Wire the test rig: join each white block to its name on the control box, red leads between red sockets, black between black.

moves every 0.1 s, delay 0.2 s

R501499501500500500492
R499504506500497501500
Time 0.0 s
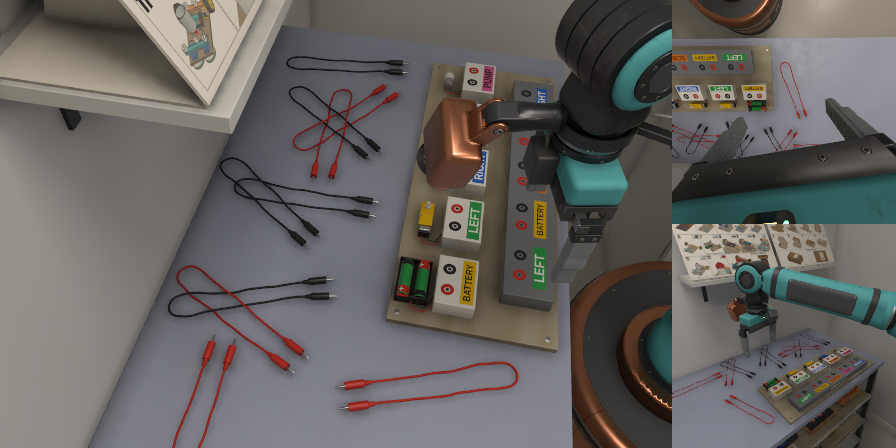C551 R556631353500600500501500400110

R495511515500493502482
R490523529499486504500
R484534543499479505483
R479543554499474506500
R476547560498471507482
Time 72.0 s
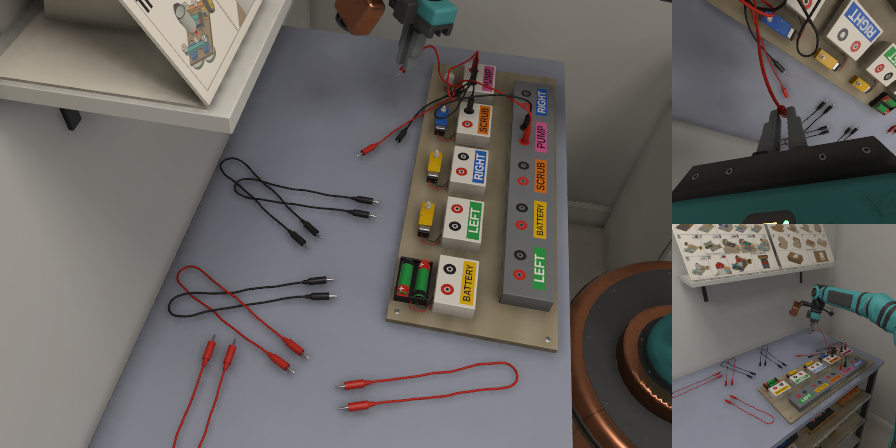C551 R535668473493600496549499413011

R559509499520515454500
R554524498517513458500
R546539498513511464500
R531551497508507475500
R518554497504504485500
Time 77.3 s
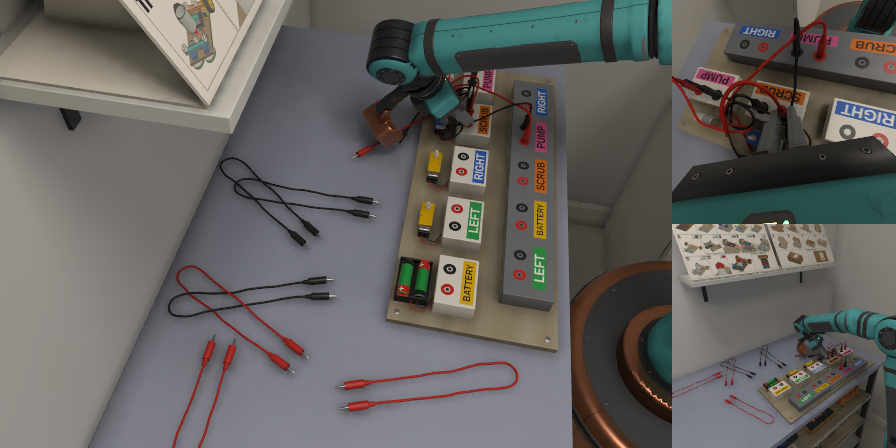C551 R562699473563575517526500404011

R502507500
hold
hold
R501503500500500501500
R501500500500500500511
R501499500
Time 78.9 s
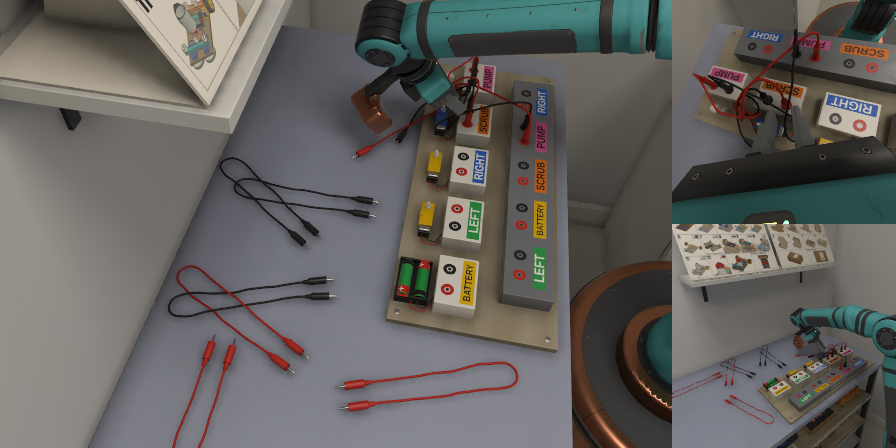C551 R556687471561578518528500404022

R462471497484486540500
R457485498481485543500
R456493497479484544500
R454500497476485544500
R455507496474485543500
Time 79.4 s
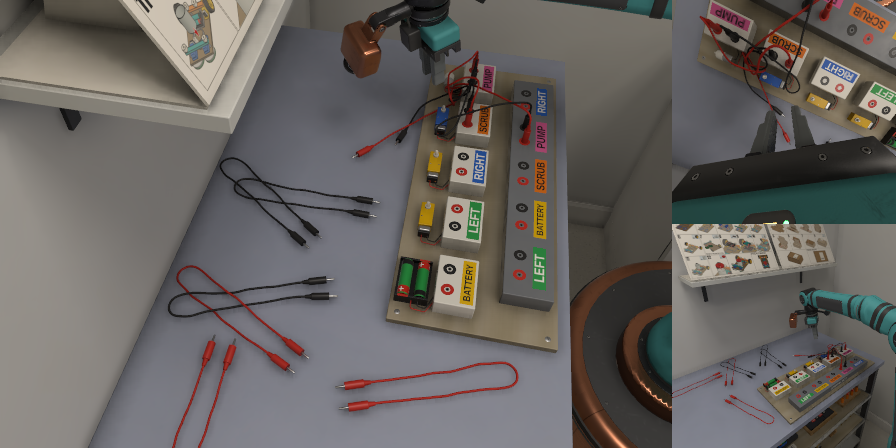C551 R539672470507600503546499411022

R455521495473485540500
R458536495474487536500
R466554495481491526500
R477565495488495516500
R487562495
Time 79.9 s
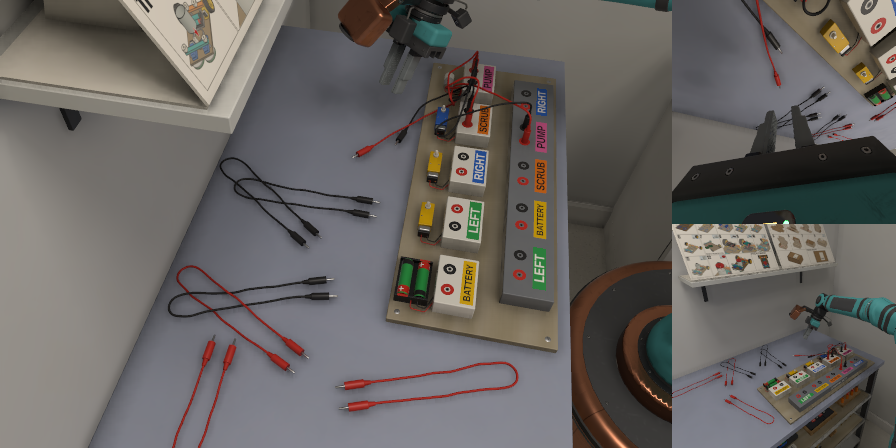C551 R523679469462587468563499422022

R493550494
R497530496
R499516497
hold
hold
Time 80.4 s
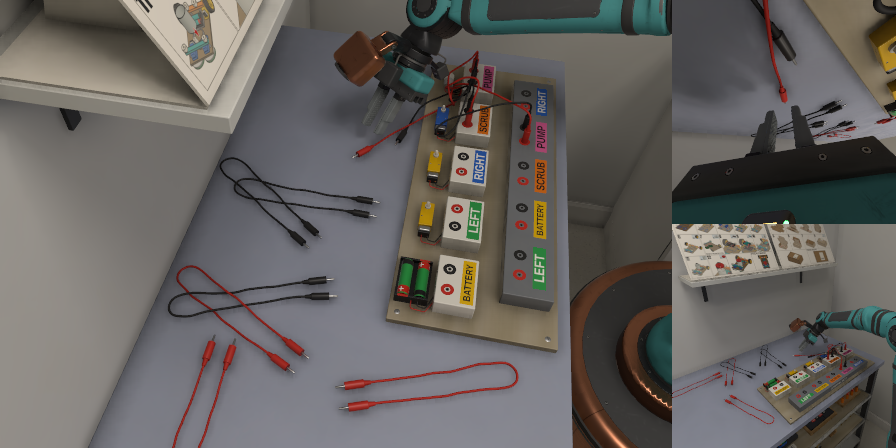C551 R517701467455580461565500424022

hold
hold
R497505495500502501500
R493511491500503501500
R491517489500504501500
R492518491500504500500
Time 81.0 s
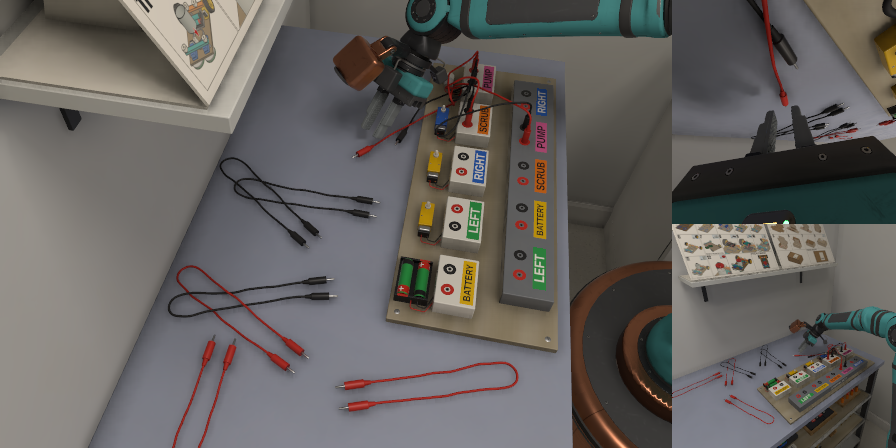C551 R516703466454580461564500423022

R496517493
R498514496
R500509498
hold
hold
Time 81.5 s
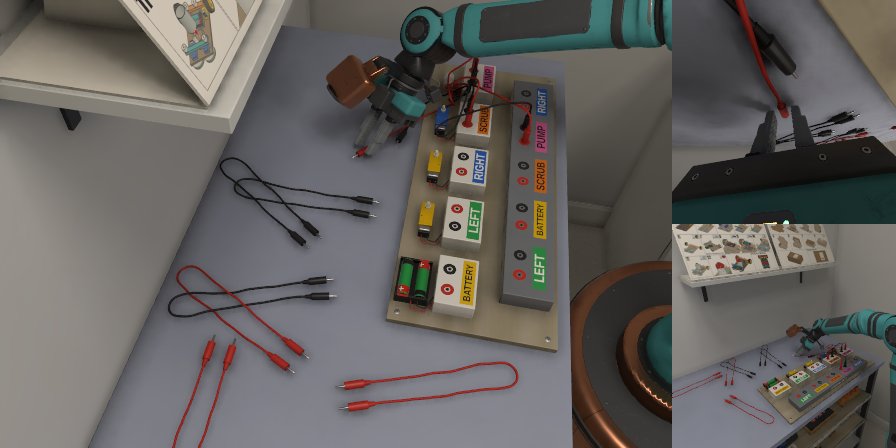C551 R514710464452580463561500421022

R501499499
hold
hold
R501499499500500500478
hold
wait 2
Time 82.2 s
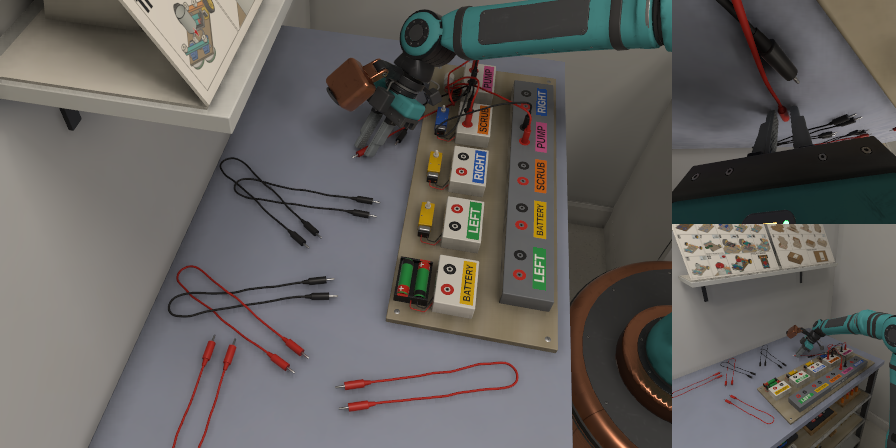C551 R514711464452580463561500421011

R501491499
R502477498501499499500
R504457498502497498500
R506437497504495496500
R511425495506491494500
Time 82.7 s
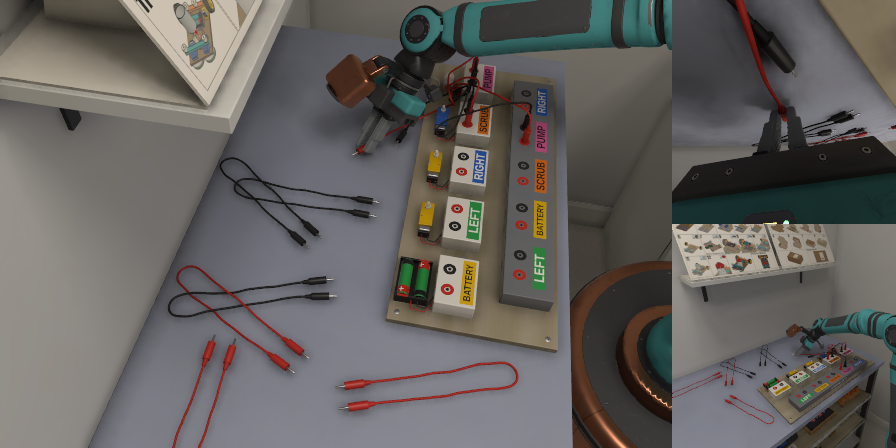C551 R514705463454581463562500422010

R517419493509486491500
R526423490513480488500
R535428486518474485500
R543440483523469484500
R548452481527465484500
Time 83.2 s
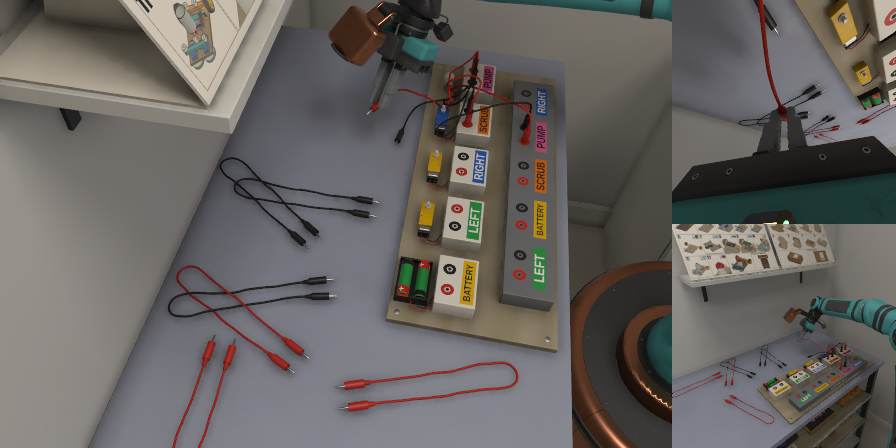C551 R522675460472590468577501437010

R552464481530463486500
R553474480532462489500
R554483480533461492500
R553490480534461496500
R553496480534461500500
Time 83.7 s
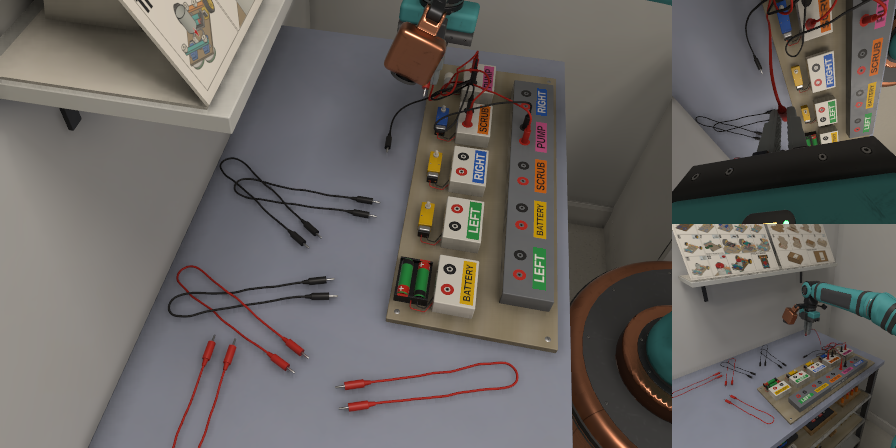C551 R542660453499600502599502484010

R552499479533461504500
R551502480532461508500
R549504480530462511500
R547508481528464513500
R546513480525465516500
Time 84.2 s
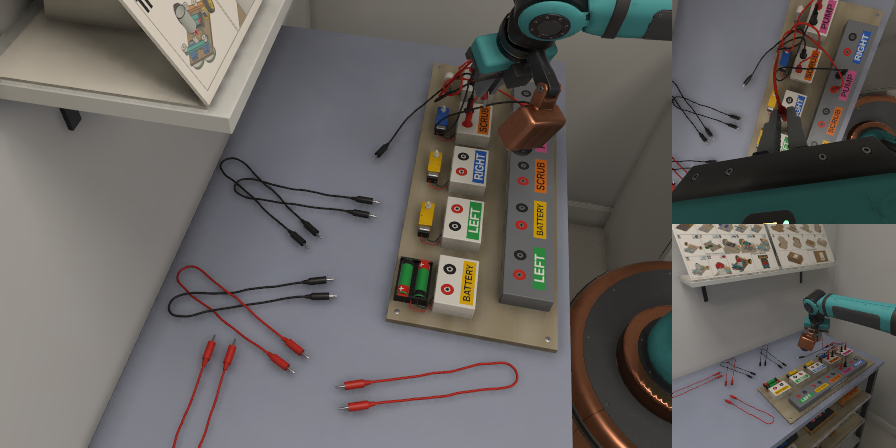C551 R561660445484590541594501535010

R544521481522467517500
R538538483517472516500
R530555487512478513500
R518564491507486508500
R511561495503492504500
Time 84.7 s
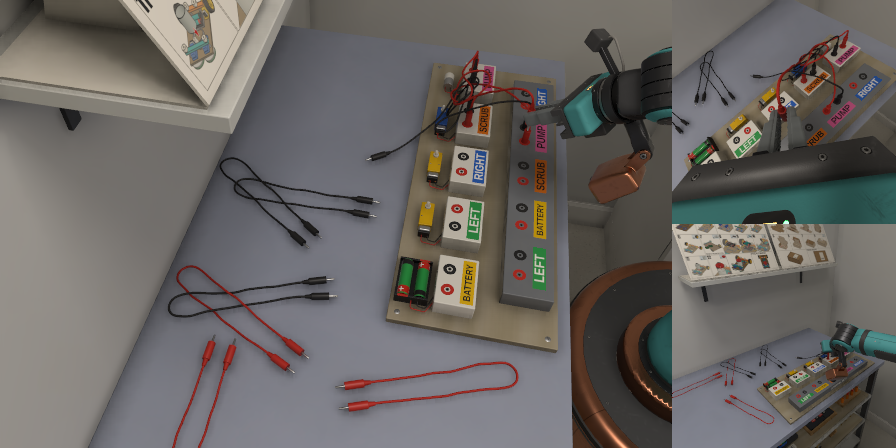C551 R579672438442564551566500575010

R505547497
R502533499500499500500
R501519500
R500511500
hold
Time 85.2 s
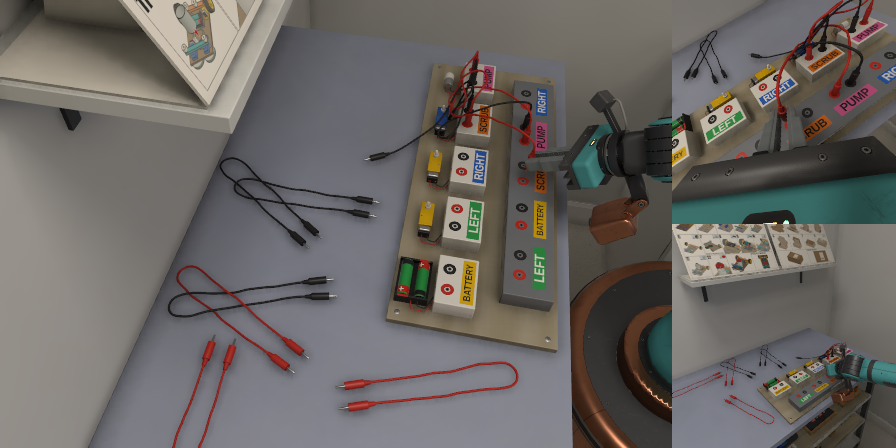C551 R582691436436560548560500580010

hold
hold
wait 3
R500500501
hold
hold
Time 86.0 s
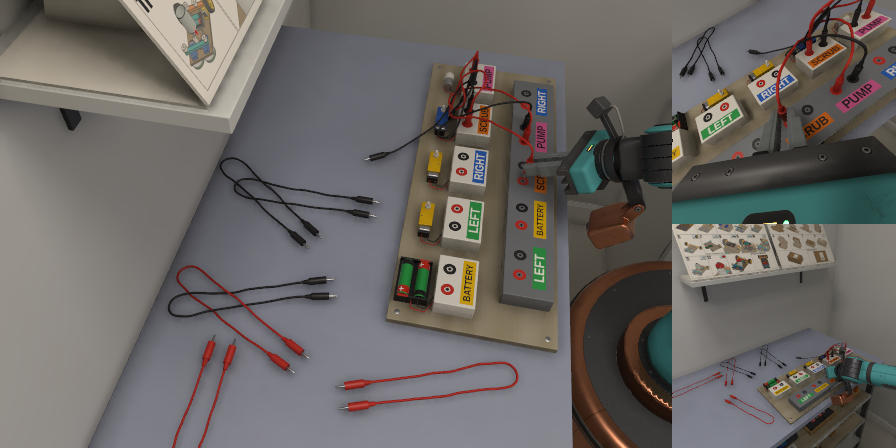C551 R582692436436560548560500580010

hold
hold
R501501501500500501500
R501503502
R501505502
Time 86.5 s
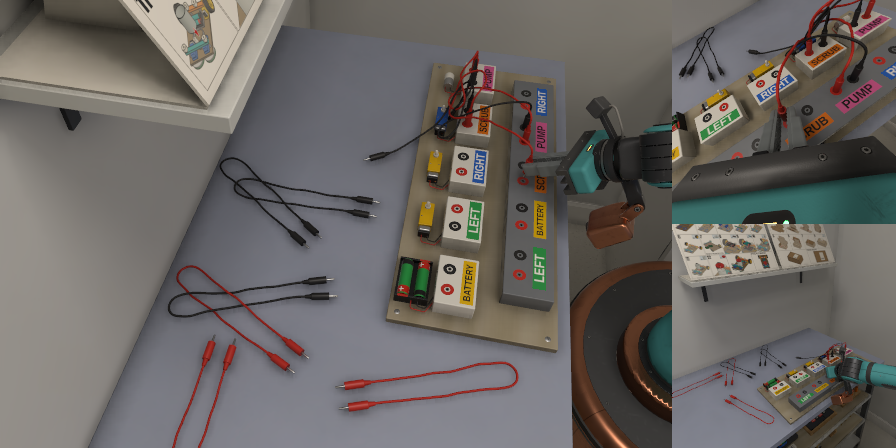C551 R582692436436560548560500580010

R501506501
R500506500
R500506500
R500506500
R500507500
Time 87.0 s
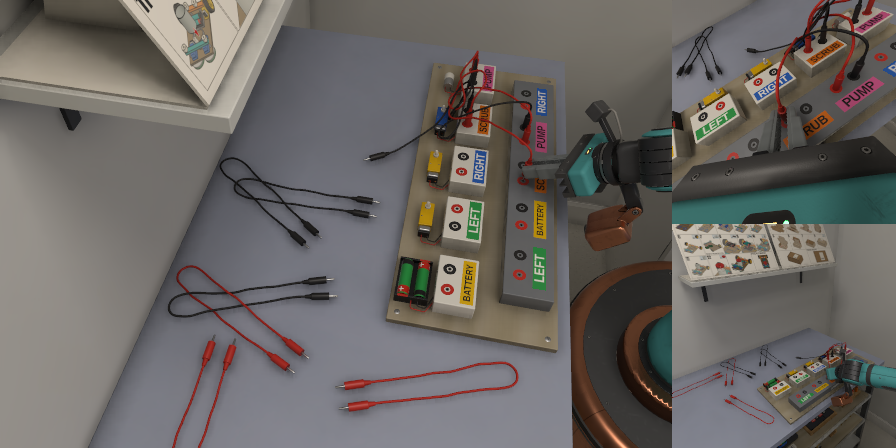C551 R582695437436560548560500580010

R500508501
R500508501500500499500
R499508501
R499509501
R499510501
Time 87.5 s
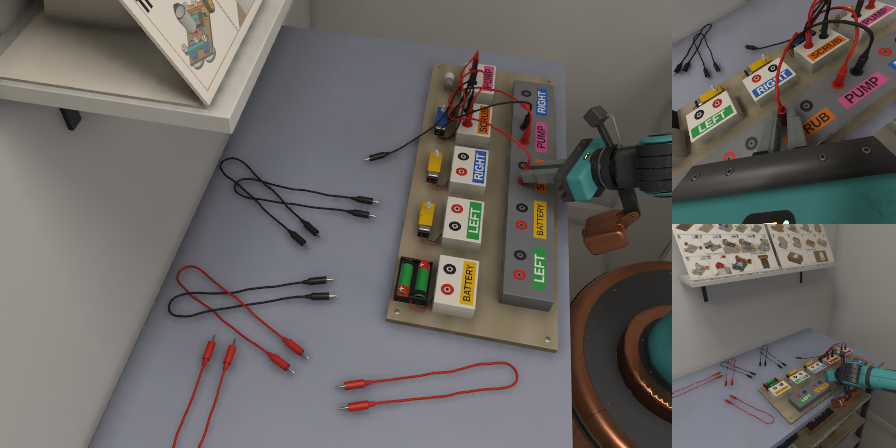C551 R582697437436560548560500580010

R499510501499500499500
R499508501
hold
hold
hold
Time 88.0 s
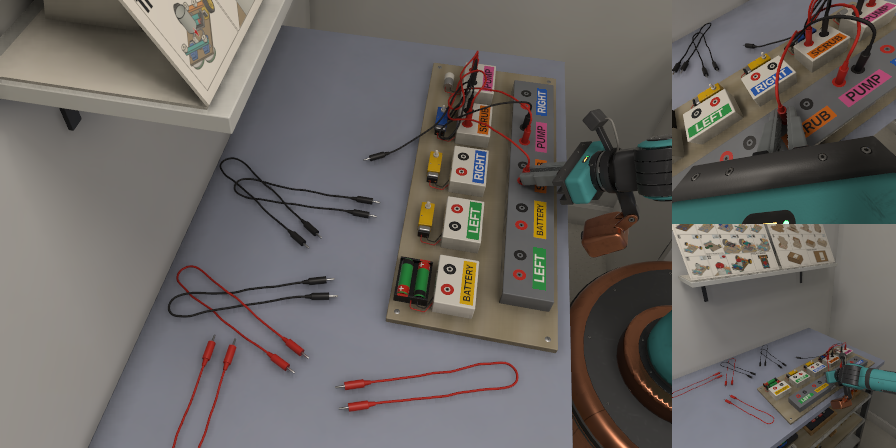C551 R582698437435559548560500580010

R500504501
R500502501500500499512
R500501501
hold
hold
R502498499
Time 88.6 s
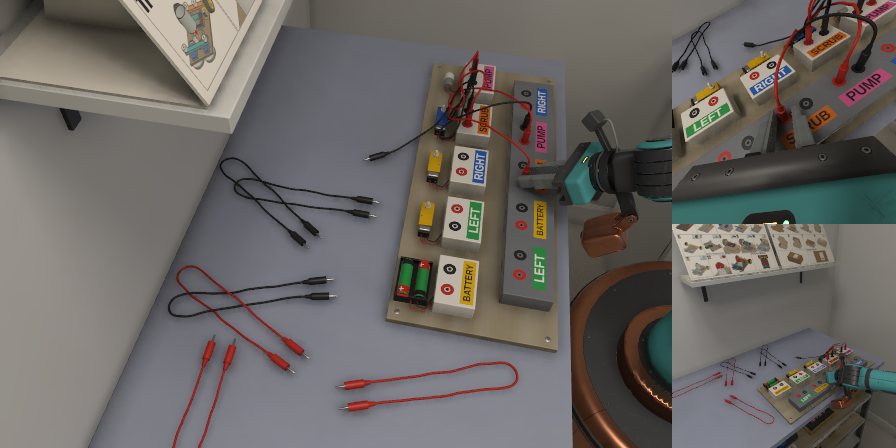C551 R582699437436559548560500580022

R508492494
R515483489
R517466487499502498500
R514452490497505496503
R502440497494510492500
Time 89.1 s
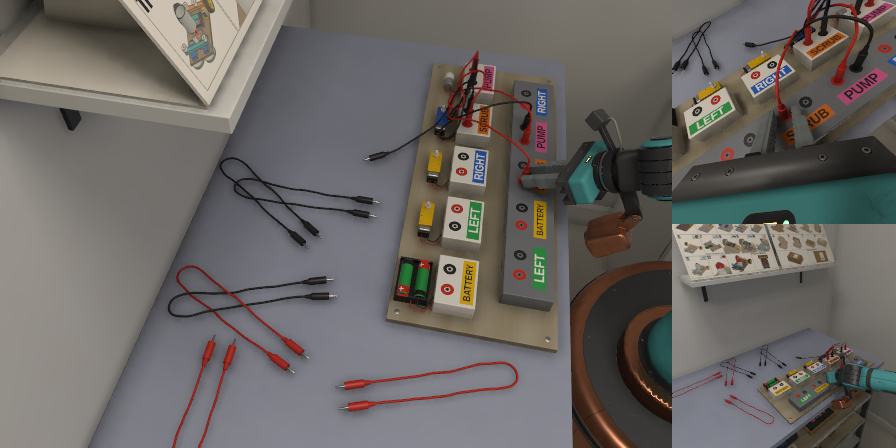C551 R585696435436560548560500580022

R490437505490516489500
R477446513485524486500
R467460519481531484500
R461475523477536483500
R457485524475538484500
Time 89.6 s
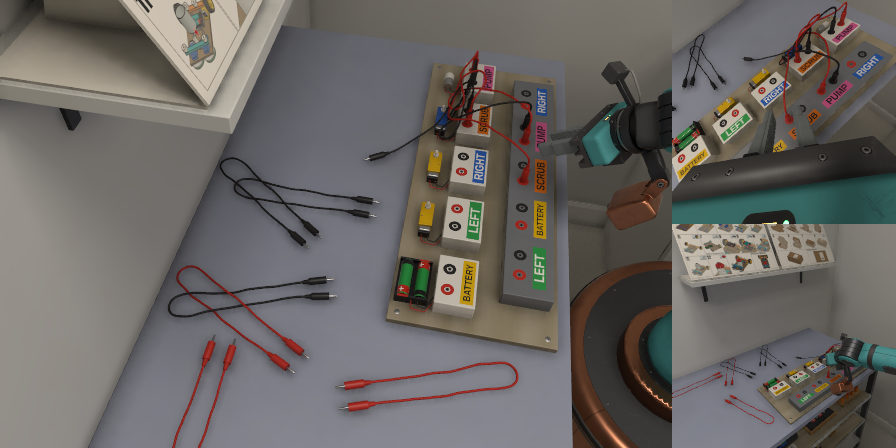C551 R585675435451571551572500569025

R456491525473540487500
R456494525472540490500
R456497525471540494500
R456499524470539497500
R456501524470539501500
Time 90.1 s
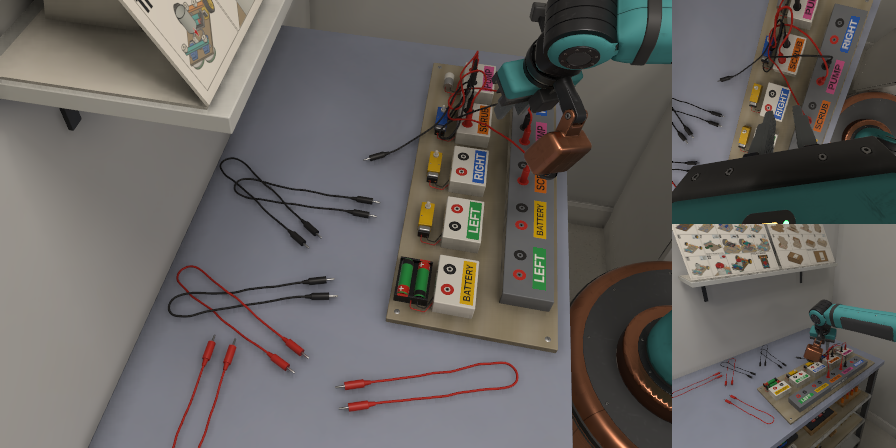C551 R568668444492593535597500523025

R456502524470539505500
R455504524471539508500
R454507523472539511500
R453512523474539514500
R453519523476539517500
